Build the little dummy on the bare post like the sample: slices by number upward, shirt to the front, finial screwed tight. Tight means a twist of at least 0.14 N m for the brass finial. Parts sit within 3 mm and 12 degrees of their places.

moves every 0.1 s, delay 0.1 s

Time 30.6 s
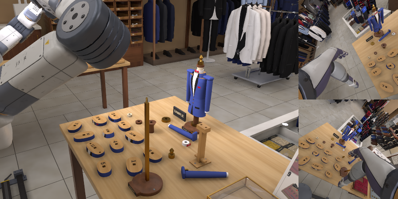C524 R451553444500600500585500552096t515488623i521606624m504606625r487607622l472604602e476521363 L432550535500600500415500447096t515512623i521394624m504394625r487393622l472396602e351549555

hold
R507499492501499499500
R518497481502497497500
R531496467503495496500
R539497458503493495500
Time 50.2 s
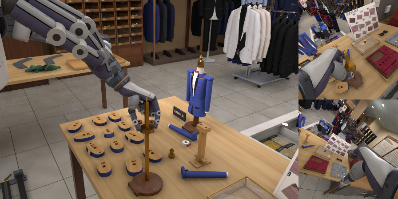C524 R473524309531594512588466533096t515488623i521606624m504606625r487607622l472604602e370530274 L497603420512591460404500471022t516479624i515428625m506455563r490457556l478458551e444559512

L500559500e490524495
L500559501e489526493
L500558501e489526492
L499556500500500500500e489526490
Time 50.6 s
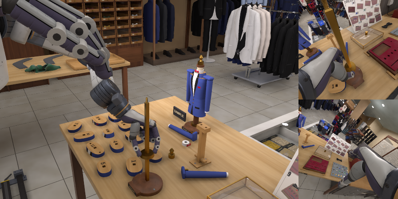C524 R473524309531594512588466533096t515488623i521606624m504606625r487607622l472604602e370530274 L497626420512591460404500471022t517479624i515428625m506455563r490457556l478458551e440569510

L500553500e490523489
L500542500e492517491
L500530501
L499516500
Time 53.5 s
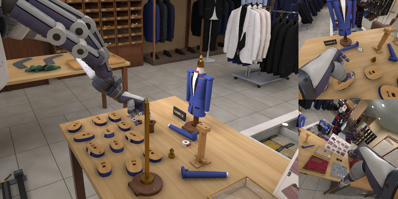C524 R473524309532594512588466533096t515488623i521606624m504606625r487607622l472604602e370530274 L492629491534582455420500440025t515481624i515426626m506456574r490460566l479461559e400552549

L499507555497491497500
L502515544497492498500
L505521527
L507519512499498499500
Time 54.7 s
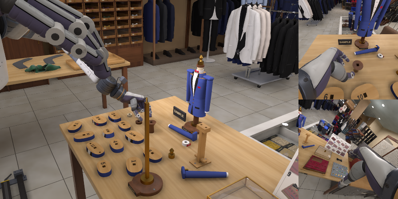C524 R473524309531594512588466533096t515488623i521606624m504606625r487607622l472604602e370530274 L496640510543579456428500430025t515481624i515426626m506456574r490460566l479461559e400557547

L513523487
L509517490i500506500
L505509495t500496500i500506500
Lt500496500i500506500
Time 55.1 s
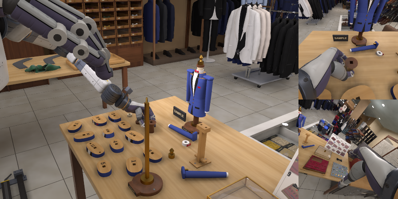C524 R473524308531594512588466533096t515488623i521606624m504606625r487607622l472604602e370530274 L500648505543579456429500430016t515475624i515432626m506456574r490460566l479461559e404564543

Lt500496500i501507500
Lt500496500i501507500
Lt500496499i501506498m500500499
Lt501488496i502513495m500500497r500500497l500500498
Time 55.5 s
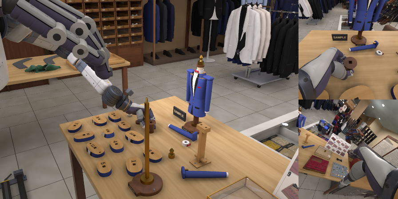C524 R473524309531594512588466533096t515488623i521606624m504606625r487607622l472604602e370530274 L501648505543579456429500430012t515473625i516437627m506456575r490460566l479461559e404564543

Lt502480493i503519492l501500497
Lt502479493m500500497r500500497
Lt502479494m500500497r500500497l501499497
Li503519493m500500497r500500497
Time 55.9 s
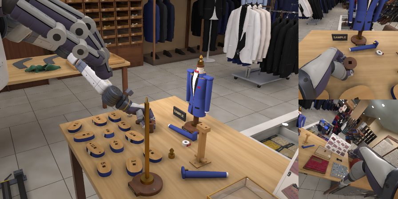C524 R473524309531594512588466533096t515488623i521606624m504606625r487607622l472604602e370530274 L501648505543579456429500430010t516472624i516438625m506456571r490460563l479461557e404564543

Lm500500497r500500497l500500498
Lm500500497r500499497l500500498
hold
Lm500500497r500499497l500499498
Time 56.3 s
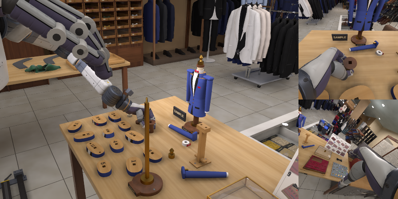C524 R473524309531594512588466533096t515488623i521606624m504606625r487607622l472604602e370530274 L501648505543579456429500430010t516472624i516438625m506456567r490459559l479460553e404564543

hold
L499493499m500500497r500499498l500499498
L499479496
L500466487
L500460475500499500500m500499499r499499499e504483506
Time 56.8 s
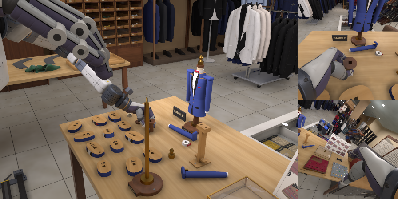C524 R473524309531594512588466533096t515488623i521606624m504606625r487607622l472604602e370530274 L500645504543579456429500430010t516472624i516438625m507456564r490458556l478459551e403563544

L499459465
L499458459
L498459458
L499458456
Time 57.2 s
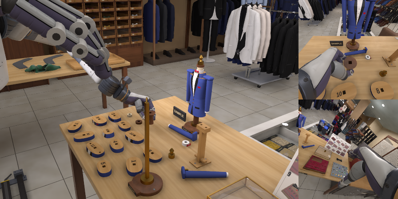C524 R473524308531594512588466533096t515488623i521606624m504606625r487607622l472604602e370530274 L500628491544579457430500429010t516472624i516438625m507455563r489458556l478459551e406557545

L499458457e518497493
L499458457e522498490
L498458457500499500500e525499488
L498458457
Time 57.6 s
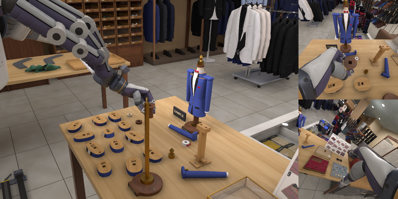C524 R473524309531594512588466533096t515488623i521606624m504606625r487607622l472604602e370530274 L499612475544579457430500429010t516472624i516438625m507455563r489458556l478459551e414557542

L498458456
L499458456
L499458457t503480494r500499500e534499475
L499458457e536496472
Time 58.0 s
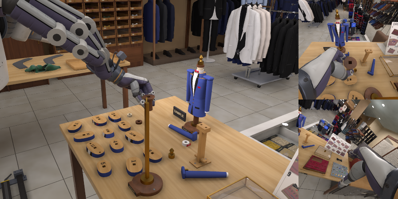C524 R473524309531594512588466533096t515488623i521606624m504606625r487607622l472604602e370530274 L499596458544579457430500428010t516472624i516438625m507455563r489457556l478459551e425558534

L499457457e538494468
L499459457e537494465
L498458456500499500500e538492460
L499459455e537490456
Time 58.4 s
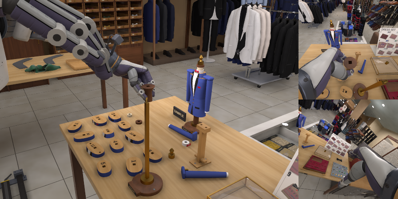C524 R473524309531594512588466533096t515488623i521606624m504606625r487607622l472604602e370530274 L498580442544579457430500428010t516472624i516438625m507455563r490457556l478459551e440555521

L498463455e534490454
L499468455e531487452
L499481463
L499499475
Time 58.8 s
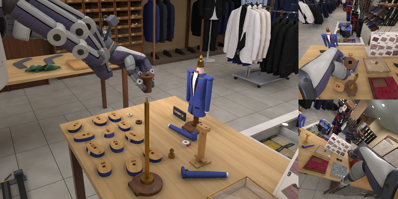C524 R473524308531594512588466533096t515488623i521606624m504606625r487607622l472604602e370530274 L498566425545579458431500427010t516472624i516438625m507455563r490457556l478459551e452551504

L499510488
L500508496
hold
L500501500i502518494
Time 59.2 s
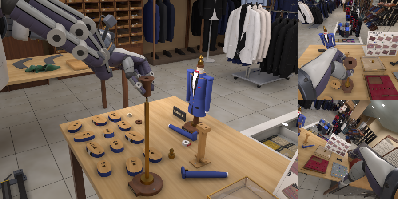C524 R473524309531594512588466533096t515488623i521606624m504606625r487607622l472604602e370530274 L498568420545579458431500427010t516472624i516438625m507455563r490457556l478459551e452552501

hold
hold
hold
L500501501
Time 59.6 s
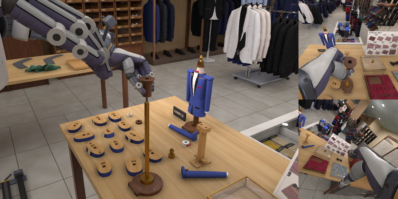C524 R473524308531594512588466533096t515488623i521606624m504606625r487607622l472604602e370530274 L497568420545579458431500428010t517471624i515437626m507455563r490457556l478459551e452553501

L500502501500501500500
L499507501
L499511500
L500515500
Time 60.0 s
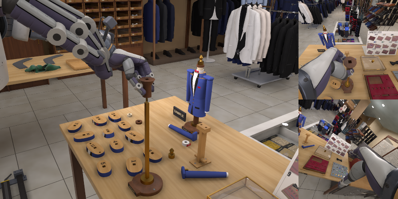C524 R473524309531594512588466533096t515488623i521606624m504606625r487607622l472604602e370530274 L497570420544579458430500428010t517471624i515437626m507455563r490457556l478459551e451554502

L500517500
L500525500e495509503
L500534500e493513504
L500545500e490518504
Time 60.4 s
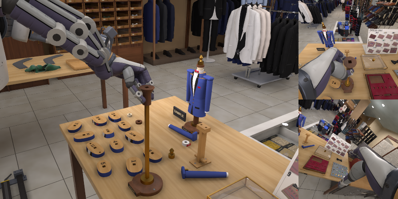C524 R473524309531594512588466533096t515488623i521606624m504606625r487607622l472604602e370530274 L497578420544579458430500428010t517471624i515437626m507455563r490457556l478459551e450558502

L500553501e487524504
L500557501e487524503
L500558501e487524501
L500557500e487523499
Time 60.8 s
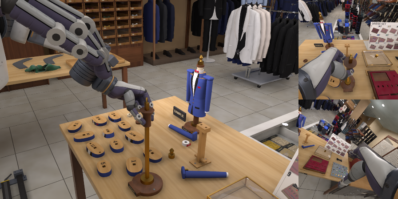C524 R473524308531594512588466533096t515488623i521606624m504606625r487607622l472604602e370530274 L497595420544579458430500428010t517471624i515438626m507455563r490457556l478459551e446564503

L500557500e487522498
L500558500e487522496
L500557501e487521495
L500554501e488520493
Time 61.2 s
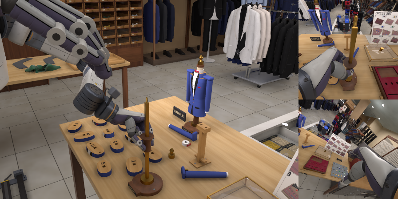C524 R473524309532594512588466533096t515488623i521606624m504606625r487607622l472604602e370530274 L497620420544579458430501428010t517471624i515438626m507455563r490457556l478459551e440575502

L500551500e489518492
L500541500e492514492
L500530501t500481494i503519493
L500516500
